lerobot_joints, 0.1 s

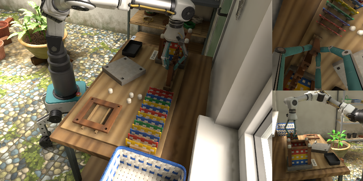R joints -22 123 17 76 -59 78 28, 582 -501 923, 3 -1 -100, -87 50 -3, 16, tips 0 -23 199, 8 7 200, -8 7 200. Torso joints 214. Base. Camera 247 -1252 1481, 17 73 -67, 98 -19 5
{"j1.pos": -22.2, "j2.pos": 123.3, "j3.pos": 17.3, "j4.pos": 76.5, "j5.pos": -58.7, "j6.pos": 77.6, "j7.pos": 28.1, "grip.pos": 9, "thumb_x.pos": 0.0, "thumb_y.pos": -23.2, "thumb_z.pos": 199.5, "index_x.pos": 7.8, "index_y.pos": 6.7, "index_z.pos": 199.8, "middle_x.pos": -7.9, "middle_y.pos": 6.7, "middle_z.pos": 199.8, "t1.pos": 213.9, "forward.pos": 0.0, "left.pos": 0.0, "turn_left.pos": 0.0}

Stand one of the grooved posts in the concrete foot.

{"j1.pos": -22.1, "j2.pos": 123.3, "j3.pos": 17.3, "j4.pos": 76.5, "j5.pos": -58.7, "j6.pos": 77.6, "j7.pos": 28.1, "grip.pos": 1, "thumb_x.pos": 0.0, "thumb_y.pos": -8.0, "thumb_z.pos": 195.6, "index_x.pos": 1.0, "index_y.pos": -5.1, "index_z.pos": 196.0, "middle_x.pos": -1.1, "middle_y.pos": -6.1, "middle_z.pos": 196.0, "t1.pos": 213.9, "forward.pos": 0.0, "left.pos": 0.1, "turn_left.pos": 0.0}
